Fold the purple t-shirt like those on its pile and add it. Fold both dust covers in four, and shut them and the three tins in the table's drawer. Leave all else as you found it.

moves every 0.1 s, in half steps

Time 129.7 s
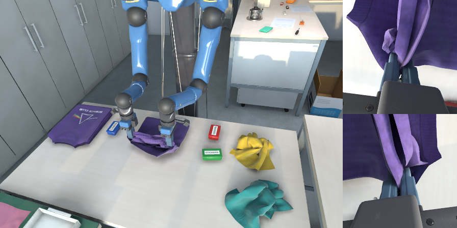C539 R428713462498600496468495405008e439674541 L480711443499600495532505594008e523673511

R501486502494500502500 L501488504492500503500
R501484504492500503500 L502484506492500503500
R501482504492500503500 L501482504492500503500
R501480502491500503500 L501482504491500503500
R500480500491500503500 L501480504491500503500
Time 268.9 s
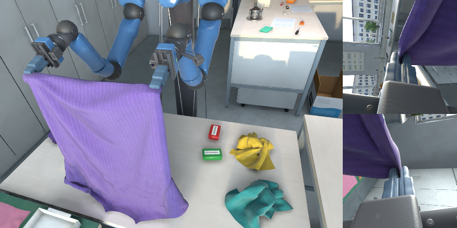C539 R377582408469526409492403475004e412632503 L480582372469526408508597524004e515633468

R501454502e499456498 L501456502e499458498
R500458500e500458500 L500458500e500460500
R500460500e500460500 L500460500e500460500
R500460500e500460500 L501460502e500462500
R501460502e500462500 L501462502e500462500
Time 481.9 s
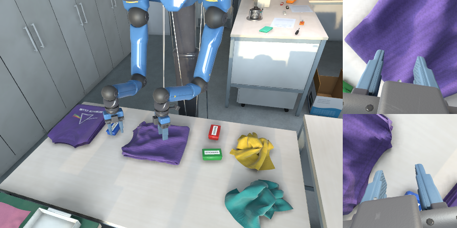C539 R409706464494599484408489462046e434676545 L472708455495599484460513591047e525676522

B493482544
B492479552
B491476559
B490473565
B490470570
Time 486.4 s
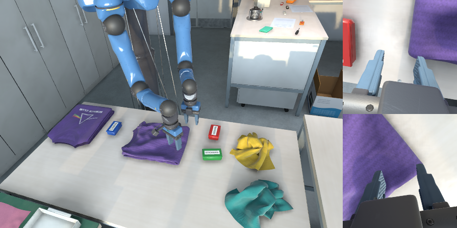C539 R486712440505600497569495428049e442669508 L510713481503600496406504533047e507670562

R504504491501472503500 L479504491503500502500
R504504491501472503500 L482504491
R503504492501472503500 L484502492502502501500
R503504492501474503500 L484502495502502501500
R504504493501476503500 L484502495503500502500
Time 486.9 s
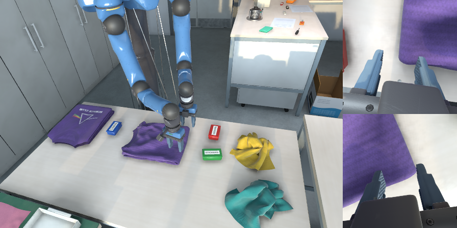C539 R487713437503600499585497447049e444666505 L505714479502600498406502533050e506668559

R503502495501478503500 L487502494
R502502494501480503500 L488502492502500501500
R502504494501484503500 L489502495
R502502497501486503500 L491502496
R501500498
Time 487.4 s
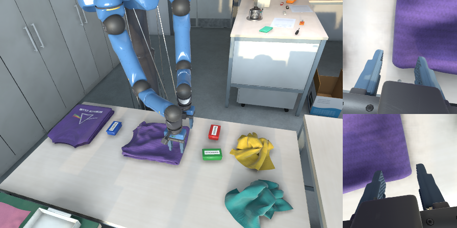C539 R488714436500600500593500464049e446664503 L502714478500600500406501533050e505667557

hold
L500498500
hold
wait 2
R499506502 L499506502501500503500
R501514503501500503500 L499512502502500504500
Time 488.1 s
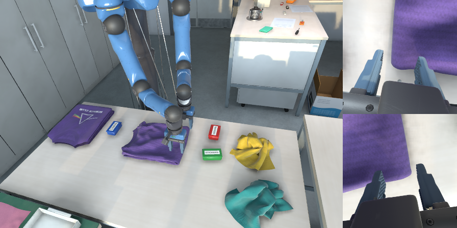C539 R488716436500600500594501466049e446664503 L501716478499600500406499533050e505667557

R501518503 L501518503502500504500
R501520503501500506500 L501520503501500506497
R498524503501500506500 L501524503501500506500
R499526502501500506500 L500526500501502506500
R499526502 L499526502502502504500
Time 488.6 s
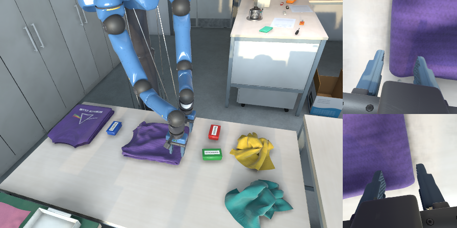C539 R488722436495600502594506466049e447663503 L501722478494600502406494534047e506667557

R502524501501500503500 L500524500502500504500
R500522500 L500522500
R500520500501498503500 L500520500501500503500
R499518502 L499518502501500503500
R500514500501500503500 L499514502
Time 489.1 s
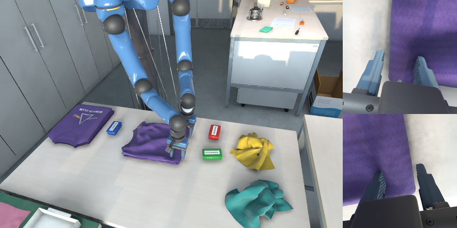C539 R488728436492600503594508467049e449662502 L501728478492600503406491534047e507666556

L499508502
R500500500 L500502500
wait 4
L499498502
hold
hold
hold
R500502500 L500502500
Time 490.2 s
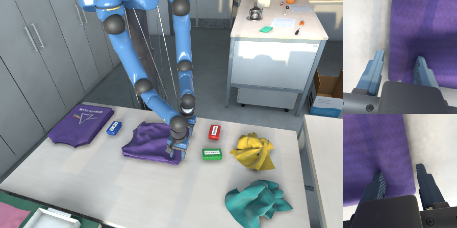C539 R488729436492600503594509467049e449661501 L501728478492600503406491534047e506666556

R500504500 L500504500
R499506502 L500504500
R499506502 L500506500
R499506502 L499506502
R500506500 L499504502
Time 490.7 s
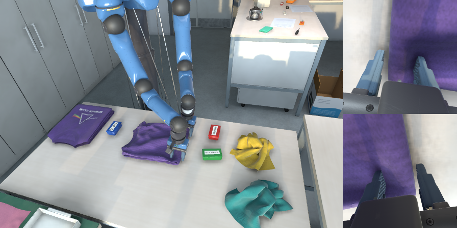C539 R488730436492600503594509467049e449661501 L501730478492600503406491534047e506666556

R500506500 L499504502
R500506500
R499506502 L500504500
hold
R499506502501500498493 L500504500500500500495
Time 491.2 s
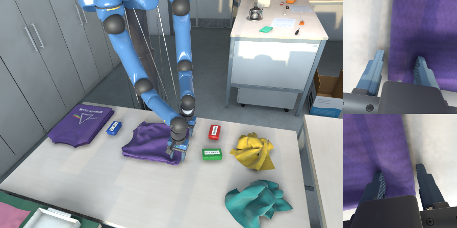C539 R488731436491600503594509467049e449661501 L501731478492600503406491534047e506666556

hold
R497504501500500500500 L500504500
hold
L500506500
R502506501
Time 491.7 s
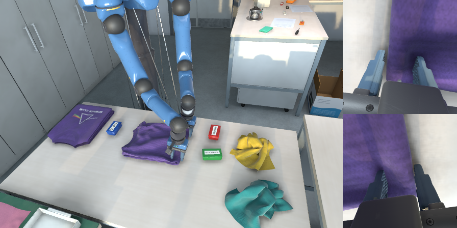C539 R487731436491600503594509467042e449661501 L501731478491600503406491534042e507666556

hold
R501508498
hold
hold
R500508500499500497490 L500506500500500500494
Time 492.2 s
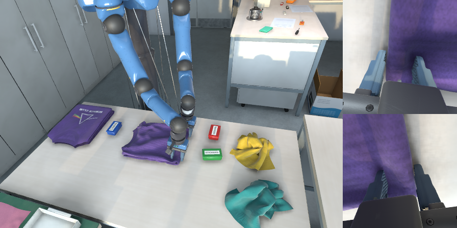C539 R487731436491600503594509467042e449661501 L501731478491600503406491534042e507666556

R497508501499500497490 L497506501
R496508502500500500490 L496506502500500500488
R493508503500500500490 L496506502
R496510502501500498490 L497508501501500498490
R496510502 L496508502501500498490
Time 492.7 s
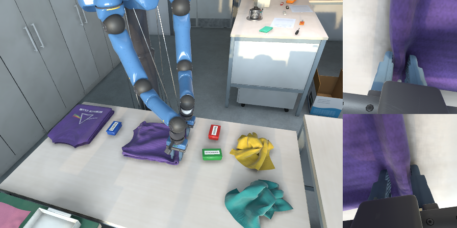C539 R486731437492600502594508467032e448662502 L499731479491600503406490534022e506666556

R493508503500500500490 L496508502501500498493
R491510503500500500490 L495508504
R493510503501500498490 L493508503500500500491
R493510503501500498490 L493508503500500500491
R491510503502500501492 L493508503500500500493
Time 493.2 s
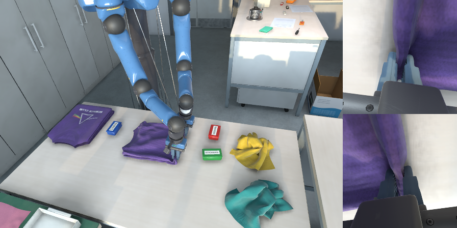C539 R485731437493600502594508467011e447663503 L498730479491600502406491534010e506666557

R489510502502500501493 L493508503502500501494
R490512501500500500495 L493510503503500499495
R490510501500502500495 L493508503501500498495
R489510502 L493506503500500500495
R489512502 L493508503
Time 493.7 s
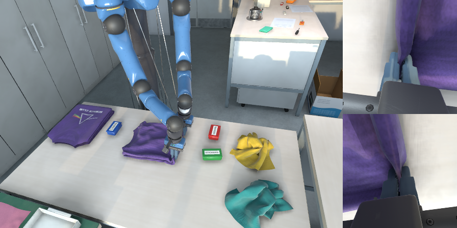C539 R484730438493600502594508467007e446665504 L497730480491600502406491534008e505667558

R490510501 L493508503
hold
hold
hold
hold
R496508499
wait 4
R494506501 L499504502
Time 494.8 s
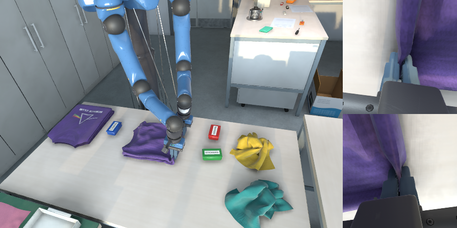C539 R483730438493600502594508467007e446665504 L496730480491600502406491534008e505667558

R494496501e499488502 L499494502e500488500
R496482499e500472500 L499482502e500472500
R497468498e501460498 L499468502e498460499
R497454501e500458500 L499454502e500458500
R499444502e500458500 L499444502e500458500
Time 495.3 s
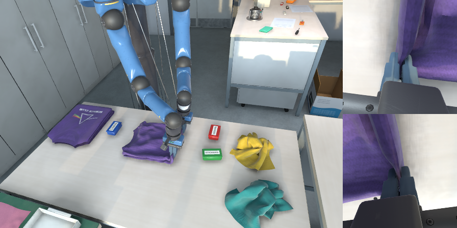C539 R483725438492600503594508466007e445657504 L496724480491600503406491534008e505660558

R499452502e500458500 L499452502e500458500
R500456500e501458498 L500456500e500458500
R501458498e501458498 L500458500e500458500
R501460498e501458498 L500460500e500458500
R500458500e500458500 L500458500e500458500
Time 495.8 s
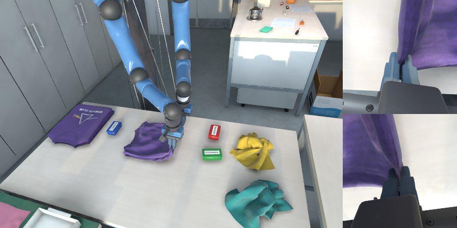C539 R483711438492600503594508466007e445646504 L496710480491600503406491534008e505648558

R499460502e500458500 L500460500e501458498
R499458502e500458500 L502458501e500458500
R500458500e501458498 L501458503e500458500
R500458500e501458498 L499458502e500458500
R500466500e501458498 L500466500e499458497
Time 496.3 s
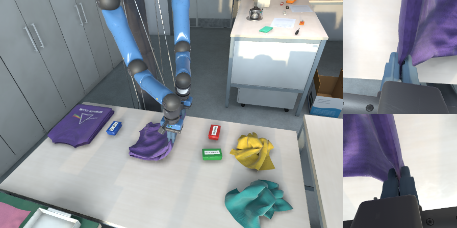C539 R483699438492600503594508466007e445634504 L496698480491600503406491534008e505636558

R500476500e501462498 L500476500e499462497
hold
hold
hold
hold
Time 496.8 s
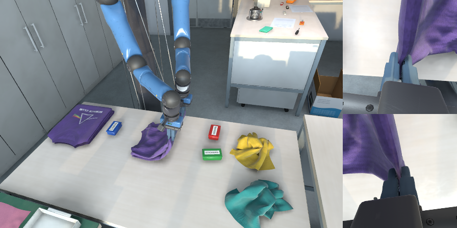C539 R483696438492600503594508466007e445629504 L496695480491600503406491534008e505631558

hold
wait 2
R497484501499500497500 L499484502499500494500
R496470502497500493500 L499470502497502491500
R495464504497502491500 L501462503496502488500
R492460505495502490500 L503458502496502488500
